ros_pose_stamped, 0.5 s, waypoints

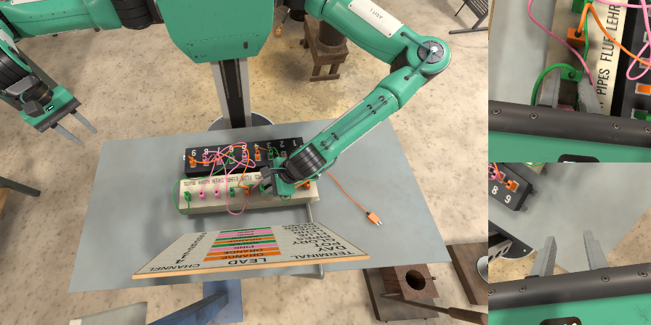R 434 -404 325, 18 19 -97, 69 -72 -1, 38. L 572 79 111, 0 -52 -86, -100 1 0, 24. Camera 818 36 818, -44 -2 -90, 9 99 -7
right_pose: {position: {x: 0.4339, y: -0.4043, z: 0.3248}, orientation: {x: -0.920, y: -0.368, z: -0.121, w: 0.053}}
right_gripper: {position: 0.0378}
left_pose: {position: {x: 0.5721, y: 0.0791, z: 0.1110}, orientation: {x: 0.677, y: -0.686, z: 0.189, w: 0.190}}
left_gripper: {position: 0.0238}

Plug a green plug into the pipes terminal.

right_pose: {position: {x: 0.4347, y: -0.4046, z: 0.3244}, orientation: {x: -0.920, y: -0.368, z: -0.120, w: 0.053}}
left_pose: {position: {x: 0.5723, y: 0.0789, z: 0.1041}, orientation: {x: 0.678, y: -0.686, z: 0.186, w: 0.188}}
left_gripper: {position: 0.0000}
